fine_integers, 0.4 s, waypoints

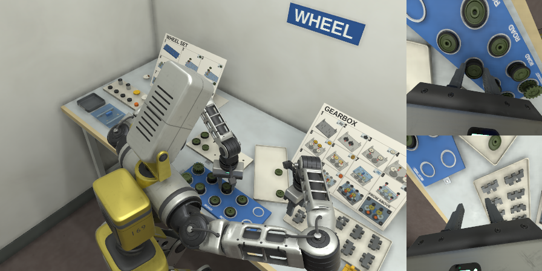R 416 -265 122, 0 0 -100, 100 5 0, 48. L 330 -11 43, 0 0 -100, -72 70 0, 39. Base. Camera -215 -588 1045, 44 59 -68, 80 -60 0
41563,-26509,12166,21699,22703,-20,4848,32976,-1114,4321,-12248,28928,-37,3869,0,0,0

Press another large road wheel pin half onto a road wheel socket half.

41604,-26493,12122,21701,22707,-23,4848,33060,-1067,3197,-12244,28933,-56,2879,-3,4,-1
